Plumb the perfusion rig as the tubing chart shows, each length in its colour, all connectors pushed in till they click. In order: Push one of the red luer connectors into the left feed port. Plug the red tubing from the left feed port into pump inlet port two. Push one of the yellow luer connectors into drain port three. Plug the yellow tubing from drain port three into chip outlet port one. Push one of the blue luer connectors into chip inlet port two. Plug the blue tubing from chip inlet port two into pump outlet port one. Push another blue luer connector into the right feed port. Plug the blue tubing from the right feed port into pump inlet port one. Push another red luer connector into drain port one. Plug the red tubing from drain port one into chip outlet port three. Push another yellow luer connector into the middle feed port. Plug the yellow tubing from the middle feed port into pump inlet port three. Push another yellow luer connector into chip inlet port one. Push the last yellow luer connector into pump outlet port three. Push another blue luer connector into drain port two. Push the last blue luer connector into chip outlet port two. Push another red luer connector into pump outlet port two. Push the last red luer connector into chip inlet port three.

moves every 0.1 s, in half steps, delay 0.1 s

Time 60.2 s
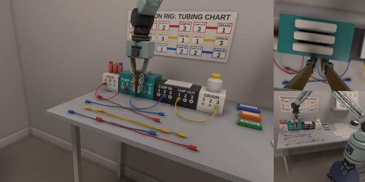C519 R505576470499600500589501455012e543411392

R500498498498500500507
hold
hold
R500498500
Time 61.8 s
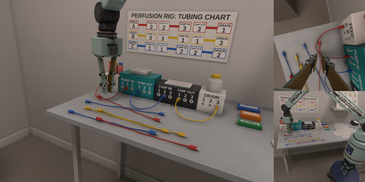C519 R466574455501600499568500573019e521415382

R421512475500426502500
R427514476500446502500
R440512480501470504500
R455506485501488504500
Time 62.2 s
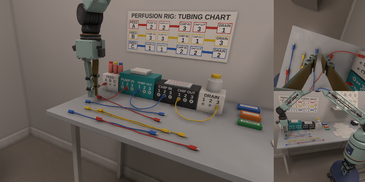C519 R450577450501600500526500596019e510420378

R474504492
R489502496500500502500
hold
hold
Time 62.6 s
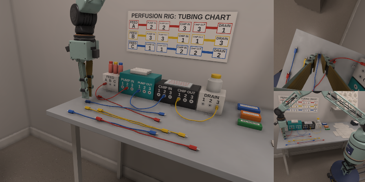C519 R445577448501600500524499597019e507422376

hold
hold
R510510498498502500507
R517520495498504500500
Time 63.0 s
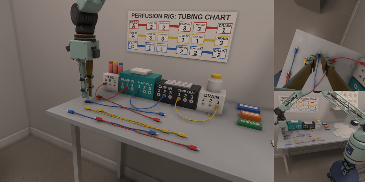C519 R445577448500600500524500597019e507422376

R519528495500506500500
R511528496
R506526499500502500500
R502522500
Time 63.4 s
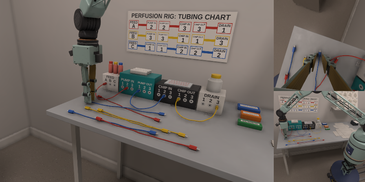C519 R449583447500600500527500596026e508423378

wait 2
R500504500
hold
R500504500500500500490
R500504500500500500490
R500504500500500500490
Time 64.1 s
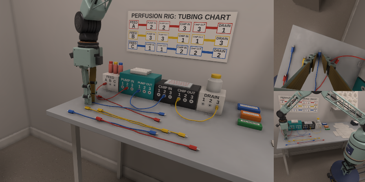C519 R449584447500600500527500596026e508424378

hold
R500502500500500500485
hold
hold
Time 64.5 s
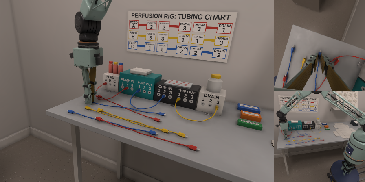C519 R449585447500600500527500596013e508424378

hold
R500498502
R503484508500504500500
R509466517500512500500
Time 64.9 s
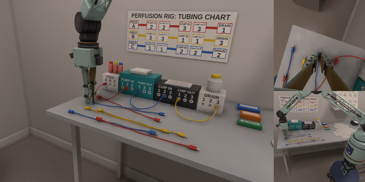C519 R449585447500600500527500596011e508424378

R518458531500536500500
R524464545500562500500
R530476554498582500500
R530482556500590500500
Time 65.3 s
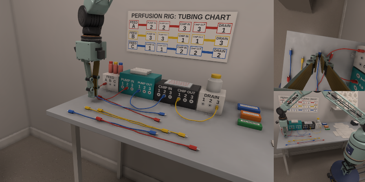C519 R452578453500600500550500587011e511422380

R530486556500592500500
R528486554502592500500
R528484554502592500500
R528484554502590500500
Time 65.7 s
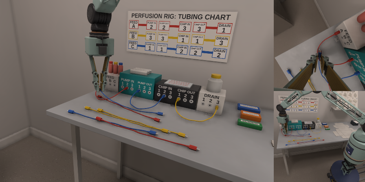C519 R458574464500600499593501538011e516425385

R530486554500588500500
R527488552500584500500
R527504550502568500500
R524518545502546500500
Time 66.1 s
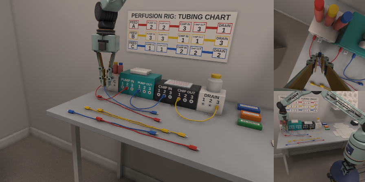C519 R464571476500600499597500475011e521428391

R518528535502524500500
R512528522
R504520510
hold
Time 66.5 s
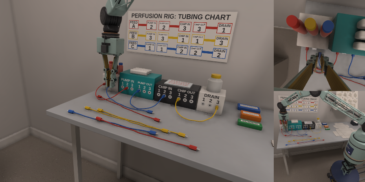C519 R468576483500600499589500454011e523435396

hold
hold
R503500506
R506500511
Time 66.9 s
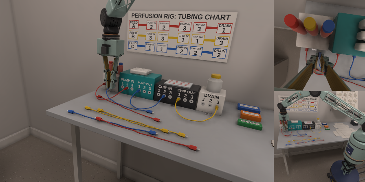C519 R468576483500600500589500455011e523435395

R506500513
R504500513
R506500511502500500500
R506500511
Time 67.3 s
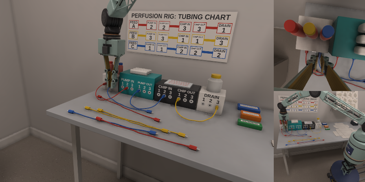C519 R469576485500600499589500455011e523437397

R506502513504500499500
R507502515504500497500
hold
hold
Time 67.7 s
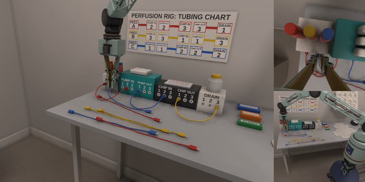C519 R469576487500600500589500455011e523437397

hold
R507500517
R510500523504500499500
R513500526506500499500
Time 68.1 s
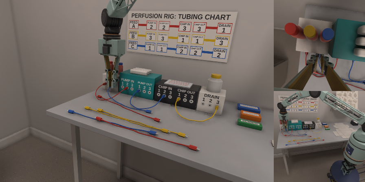C519 R469576487501600500589500455011e523438397

R513500528
hold
hold
R506500513504498499500
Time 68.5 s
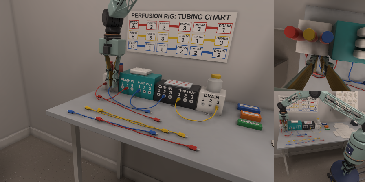C519 R470576488500600500589500454011e524439398

R503500508502498500500
R500498502500500500500
R500498500500500500500
R502498500
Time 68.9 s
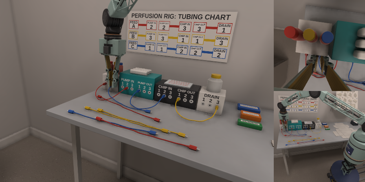C519 R470576488500600500589500455011e524438398

hold
hold
R502498500500500500510
R502498500500500500508
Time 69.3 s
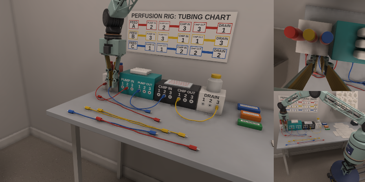C519 R470576488500600500589500455011e524438398

hold
hold
R497490494
R495472485
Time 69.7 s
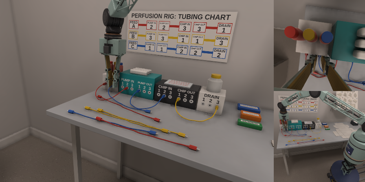C519 R470576488500600500589500455019e524438398

R510462464500510500500
R538472437500528500500
R563490418498550500500
R575500408498572500500
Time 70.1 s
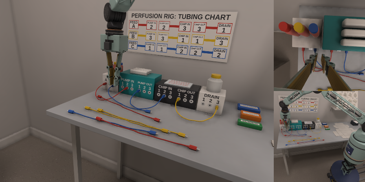C519 R474571478499600501583501444019e526427393

R579506407498584498500
R579506405496590499500
R579506407496590499500
R580508409495590497500
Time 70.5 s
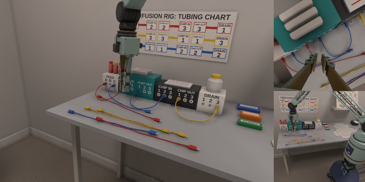C519 R488571462498600502544502410020e534407385

R578508409495586497500
R574508412493580497500
R571508417496572499500
R563510428495554497500
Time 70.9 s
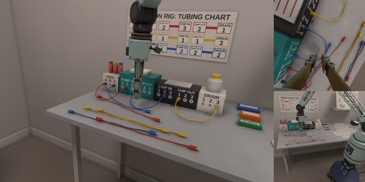C519 R506573441499600502477501403019e541395378

R554514438495534497500
R539516455495516497500
R527514467
R513508483
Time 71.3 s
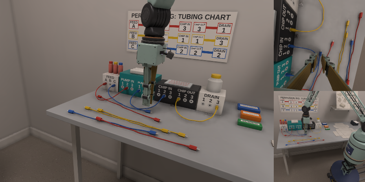C519 R517576429499600502456501410019e545389375

R505504495496500499500
hold
hold
R491510506500500498507
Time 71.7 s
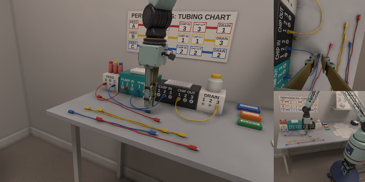C519 R518576428500600500456500410020e546389375

R483522509
R483534509500502500500
R489534504
R494528501
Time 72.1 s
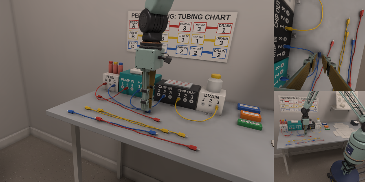C519 R515581429500600499455500410027e543393378

R496520501
R500510500
hold
hold
